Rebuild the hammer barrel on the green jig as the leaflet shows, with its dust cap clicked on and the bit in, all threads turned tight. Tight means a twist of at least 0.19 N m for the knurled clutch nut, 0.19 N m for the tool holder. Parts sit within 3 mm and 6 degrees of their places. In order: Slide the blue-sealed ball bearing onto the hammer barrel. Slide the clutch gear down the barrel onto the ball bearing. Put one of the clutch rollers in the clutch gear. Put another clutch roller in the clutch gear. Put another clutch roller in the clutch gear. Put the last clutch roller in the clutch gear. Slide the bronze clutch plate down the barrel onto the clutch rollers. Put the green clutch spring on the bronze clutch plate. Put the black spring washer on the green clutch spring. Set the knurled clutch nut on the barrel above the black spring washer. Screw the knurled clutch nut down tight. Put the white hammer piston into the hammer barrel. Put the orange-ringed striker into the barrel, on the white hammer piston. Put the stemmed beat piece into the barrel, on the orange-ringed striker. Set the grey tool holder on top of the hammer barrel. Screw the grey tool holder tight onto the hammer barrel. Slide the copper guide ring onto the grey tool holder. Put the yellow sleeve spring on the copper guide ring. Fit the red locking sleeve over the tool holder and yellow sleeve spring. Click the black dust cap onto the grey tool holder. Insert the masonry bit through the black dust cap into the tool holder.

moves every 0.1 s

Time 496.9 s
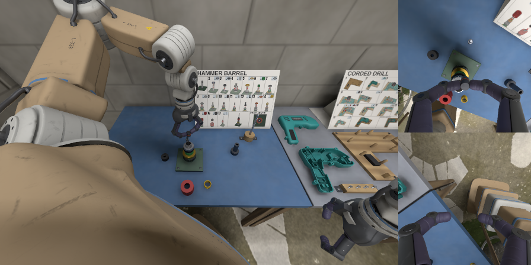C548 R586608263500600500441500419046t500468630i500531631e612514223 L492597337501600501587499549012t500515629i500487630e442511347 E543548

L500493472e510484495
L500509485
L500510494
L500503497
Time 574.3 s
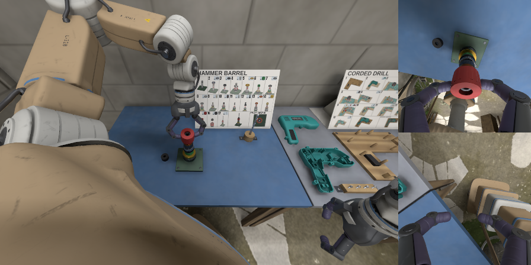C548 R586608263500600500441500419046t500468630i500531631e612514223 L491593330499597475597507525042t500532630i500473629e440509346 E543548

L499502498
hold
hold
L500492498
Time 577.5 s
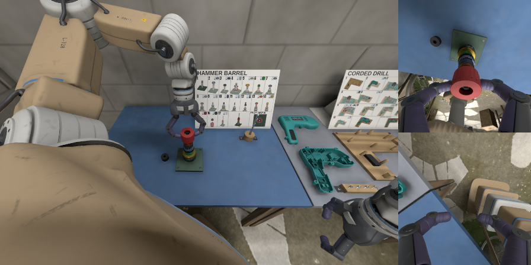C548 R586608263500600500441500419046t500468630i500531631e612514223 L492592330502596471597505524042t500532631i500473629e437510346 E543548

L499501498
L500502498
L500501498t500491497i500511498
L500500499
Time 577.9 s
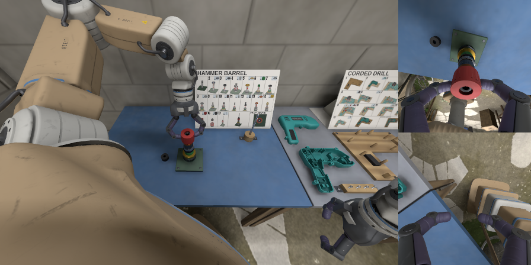C548 R586608263500600500441500419046t500468630i500531631e612514223 L492593330502596471597505524042t500532631i500473629e437511346 E543548

hold
hold
hold
L500506498i500512495
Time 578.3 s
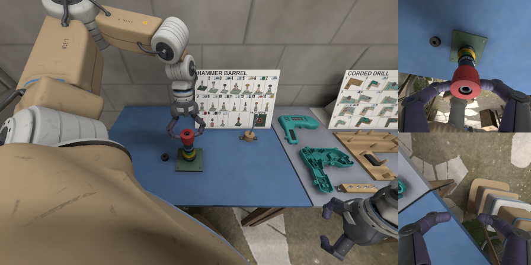C548 R586608263500600500441500419046t500468630i500531631e612514223 L492593330502596471597505524043t500532631i500473630e437511346 E543548

L500513498499499500500t500494498i500509497
L500510498t500498499i500503499
Lt500501501i500499500
Lt500503505i500497500
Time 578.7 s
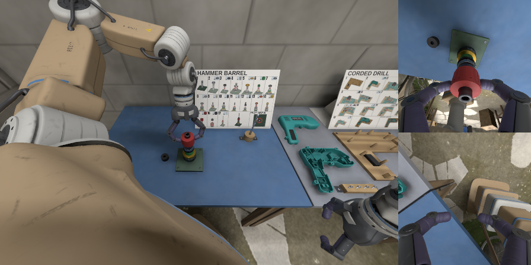C548 R586608263500600500441500419046t500468630i500531631e612514223 L492597330503595470597505525044t500532631i500472630e437513347 E543548

Lt500504508i500495502
Lt500505508i500490508
Lt500501502i500492507
Lt500500498i500496504
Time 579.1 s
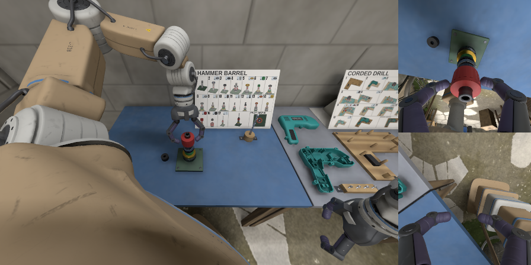C548 R586608263500600500441500419046t500468630i500531631e612514223 L492597330503595470597505525058t500537639i500463636e437513347 E543548

Lt500500498
Lt500501499
hold
hold
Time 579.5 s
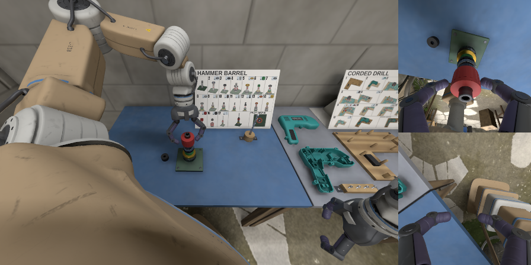C548 R586608263500600500441500419046t500468630i500531631e612514223 L492597330503595470597505525058t500537637i500463637e437513347 E543548

hold
L499487499501501497500
L495474499502504495500t500498498i500505494
L482466500502516496500t500495494e484486490
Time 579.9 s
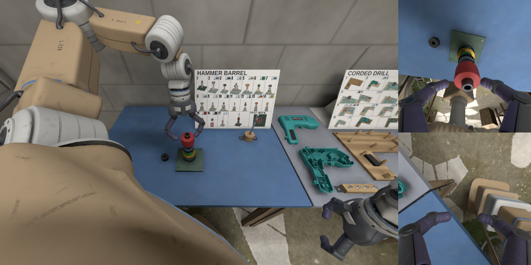C548 R586608263500600500441500419046t500468630i500531631e612514223 L490590330506596472598500520054t500536636i500466634e433512346 E543548

L469467500502530499500t500496494i500505495e488482489
L457485502502540501500i500503498e490485490
L451506502502546501500t500499498e488492492
L454528502502543501500t500499499
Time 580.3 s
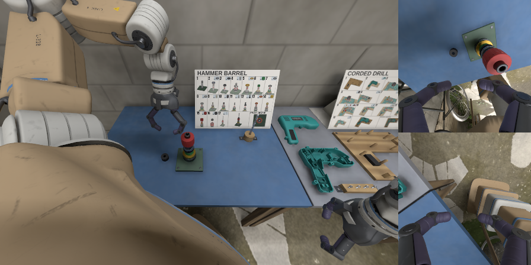C548 R586608263500600500441500419046t500468630i500531631e612514223 L472588332492597476593499463047t500533630i500469631e426507342 E543548

L464543502502533501500t500499501i500502499
L476555501501522501500t500499502i500505498
L488559499501512500500t500499500i500501500
L496556498t500498499i500503499e511530513
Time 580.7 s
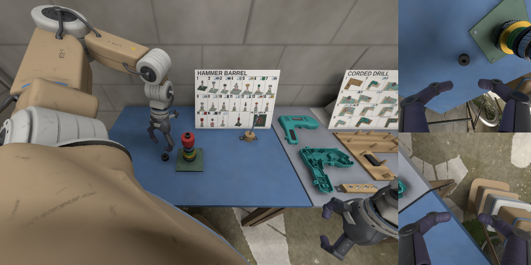C548 R587608263500600500441500419046t500468630i500531631e612514223 L463612333485597480579500438043t500531631i500472630e426518345 E543548

L499550498t500499499i500498501e510533511
L500539499e506528508
L500527499e505523504
L500512499
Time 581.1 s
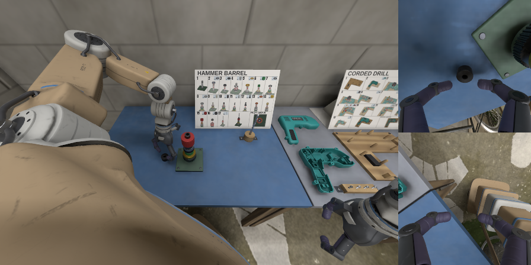C548 R586608263500600500441500419046t500468630i500531631e612514223 L463627333484597480579500438043t500531630i500471631e429529349 E543548

L500503498i500499500
hold
hold
hold
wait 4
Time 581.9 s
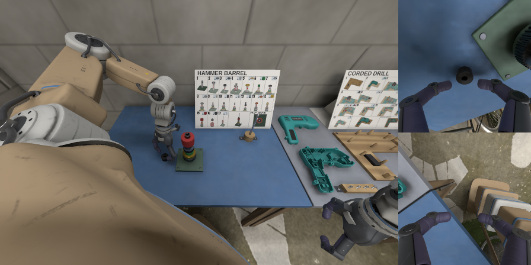C548 R586608263500600500441500419046t500468630i500531631e612514223 L463627333485597481579500439044t500531630i500470631e429530349 E543548

L500505499
L500511499t500493500i500506500
L500512499t500487500i500512500e504511502
L500509499501501500500i500512500e502510502
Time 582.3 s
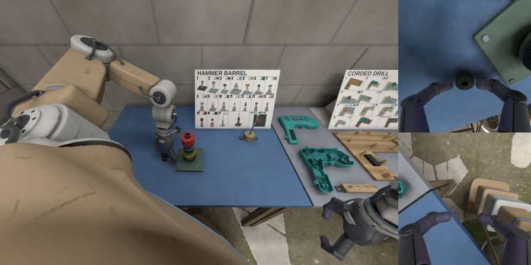C548 R586608263500600500441500419046t500468630i500531631e612514223 L463631333485597481579500438039t500527630i500472631e430533349 E543548

Lt500500499i500503499e500508501
Lt500496496i500510494
Lt500490494i500519489
Lt500486493i500522488
